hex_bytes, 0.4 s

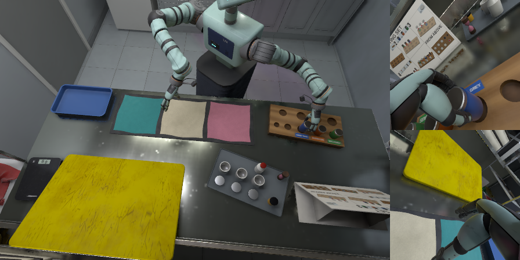R -105 861 573, 0 100 0, -68 0 -73, 81, tips 13 -10 103, 18 89 104, 3 90 105. L 640 976 510, 0 100 0, -5 0 100, 41, tips 12 -11 105, 18 -64 105, 3 -64 105. Base. Camera 1055, 1 90 44, 100 -1 0

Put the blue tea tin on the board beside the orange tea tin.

8008008008008008000008008008008008008008008008008068128777FB7FF7E3AD1800800800800800800800800800800800800
